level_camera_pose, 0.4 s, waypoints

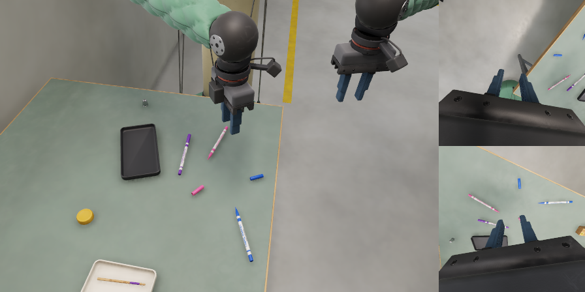R 28 521 570, 0 100 1, 40 0 -92, 34. L 298 483 624, 0 100 0, -99 0 -13, 34. Camera 702, 0 72 69, 100 0 0
R507630393500600501540500408034 L574621406500600500401500487034

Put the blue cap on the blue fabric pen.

R524631389500600500533500406034 L573618405500600500402500479034
